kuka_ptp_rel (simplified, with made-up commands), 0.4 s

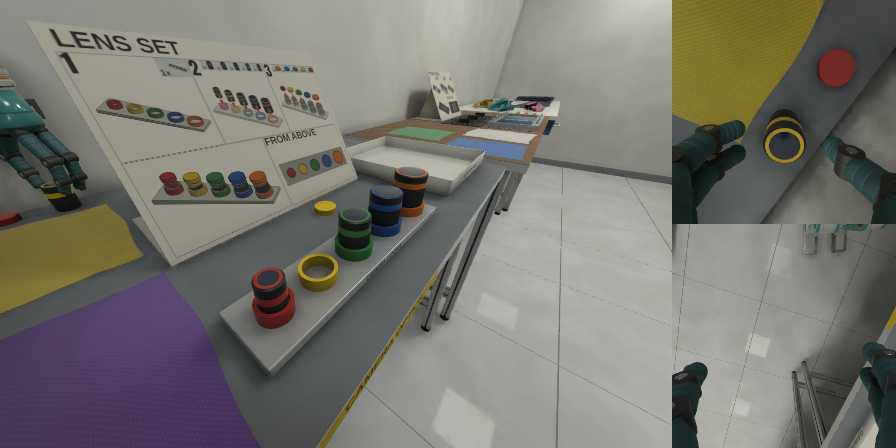R joints 82 83 -38 115 104 -108 -35, 412 -295 255, 1 0 -100, 0 100 0, 126, tips 0 -75 146, 12 74 147, -12 74 147. L joints 66 102 -80 74 -66 64 81, 383 654 54, 0 0 -100, -14 99 0, 65, tips 0 42 146, 12 -40 146, -12 -40 147. Torso joints 447. Base. Head 20 32. Camera 189 31 210, 80 29 -53, 34 -94 0

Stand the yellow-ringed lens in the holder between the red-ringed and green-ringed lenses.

L: PTP_REL {A1 -0.78, A2 -0.81, A3 -0.32, A4 -0.40, A5 0.15, A6 -1.18, A7 -0.11}
L: GRIP(63.8)
L: SET_thumb({thumb_x 0.0, thumb_y -1.6, thumb_z 0.0})
L: SET_index({index_x 0.0, index_y 2.3, index_z 0.0})
L: SET_middle({middle_x 0.0, middle_y 2.3, middle_z 0.0})
